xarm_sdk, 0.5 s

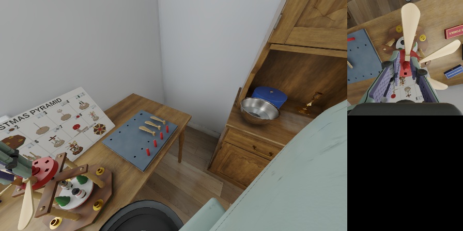R 517 194 323, -1 -4 -100, -11 99 -4, 20. Base. Head -35 43. Camera 224 -47 597, 60 -42 -68, -57 -82 0
arm.set_servo_cartesian([517.4, 193.8, 322.6, -177.9, -1.0, -173.7])
arm.set_gripper_position(144)
base.move(0.0, 0.0, 0.0)
head.move(-34.6, 43.0)

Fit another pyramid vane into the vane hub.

arm.set_servo_cartesian([520.8, 97.6, 333.9, -178.1, -1.0, -195.1])
base.move(-0.1, 0.0, 0.0)
